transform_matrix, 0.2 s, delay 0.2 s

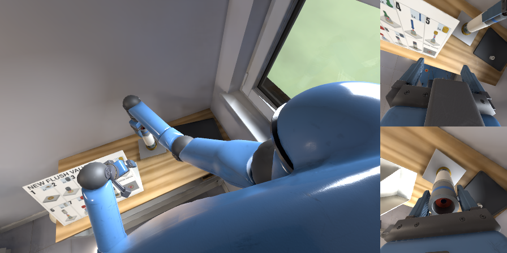R 618 -38 218, 0 0 -100, 50 -87 0, 64. L 403 115 307, 33 -10 -94, 9 -99 14, 94. Base. Camera 92 -35 949, 48 -27 -83, -50 -87 0
right matrix: 0.865 0.501 -0.001 0.618 0.501 -0.865 0.000 -0.038 0.000 -0.001 -1.000 0.218; gripper: 0.064
left matrix: 0.940 0.091 0.328 0.403 0.131 -0.986 -0.101 0.115 0.314 0.138 -0.939 0.307; gripper: 0.094
base: 0.000 0.000 0.000

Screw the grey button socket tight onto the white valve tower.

right matrix: 0.419 0.908 -0.002 0.617 0.908 -0.419 -0.001 -0.038 -0.001 -0.001 -1.000 0.219
left matrix: 0.940 0.091 0.329 0.403 0.131 -0.986 -0.101 0.115 0.315 0.138 -0.939 0.308
